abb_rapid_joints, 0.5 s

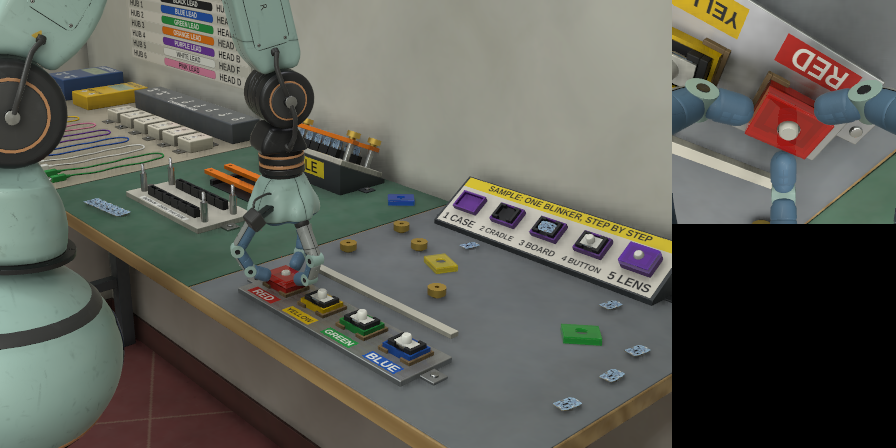R joints 14 20 138 4 12 -107, 289 -84 825, 1 -3 -100, 1 100 -3, 42, tips 0 -29 132, 25 14 133, -26 15 133. Torso joints 253. Base. Camera -369 -965 1327, 60 71 -36, 76 -65 0
MoveAbsJ [13.8,20.5,138.5,4.2,11.6,-107.0], vmax, fine, tool0;
g_MoveTo 42.4;
Set_thumb [0.0,-28.9,132.2];
Set_index [25.2,14.1,132.7];
Set_middle [-26.0,14.6,132.7];
Set_torso [253.3];
Set_base [0.0,0.0,0.0];

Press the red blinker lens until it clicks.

MoveAbsJ [14.1,19.6,137.7,8.1,14.4,-111.6], vmax, fine, tool0;
g_MoveTo 38.9;
Set_thumb [0.0,-27.0,132.2];
Set_index [22.7,13.2,131.7];
Set_middle [-23.5,13.6,131.7];
